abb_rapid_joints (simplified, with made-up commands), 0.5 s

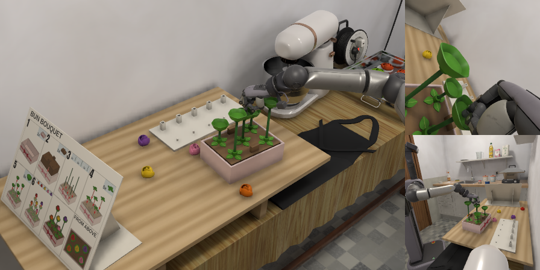R joints 134 91 48 95 -112 -47 29, 515 -470 303, 21 -6 -98, 93 -28 22, 0, tips 18 37 68, 15 40 105, 5 36 62, -9 34 56. Torso joints 700. Base. Camera 564 830 1167, 5 -80 -59, -100 -8 2
MoveAbsJ [134.5,91.4,48.1,95.4,-112.4,-47.3,29.2], v10, fine, tool0;
g_MoveTo 0.0;
Set_thumb [17.6,36.9,67.6];
Set_index [14.6,40.2,104.6];
Set_middle [4.8,36.2,62.5];
Set_ring [-8.6,34.2,55.9];
Set_torso [699.9];
Set_base [0.0,0.0,0.0];

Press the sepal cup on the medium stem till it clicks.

MoveAbsJ [134.3,90.6,47.6,94.3,-111.2,-47.9,28.4], v20, fine, tool0;
Set_thumb [17.6,36.8,67.6];
Set_index [13.6,42.2,105.6];
Set_middle [4.8,36.2,62.4];
Set_ring [-8.7,34.2,55.8];
Set_torso [698.8];
